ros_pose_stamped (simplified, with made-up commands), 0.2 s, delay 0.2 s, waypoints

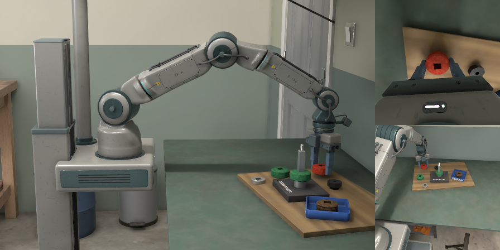R 706 -105 42, 0 0 -100, 41 -91 0, 56. Base. Camera 193 -1747 549, 5 98 -22, 100 -5 0
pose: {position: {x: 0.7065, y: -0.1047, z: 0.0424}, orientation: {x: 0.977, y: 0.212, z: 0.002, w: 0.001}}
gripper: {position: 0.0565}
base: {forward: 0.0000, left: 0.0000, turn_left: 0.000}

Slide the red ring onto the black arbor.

pose: {position: {x: 0.6990, y: -0.1149, z: 0.0802}, orientation: {x: 0.977, y: 0.212, z: 0.003, w: 0.000}}
gripper: {position: 0.0517}
base: {forward: -0.0003, left: 0.0000, turn_left: -0.001}
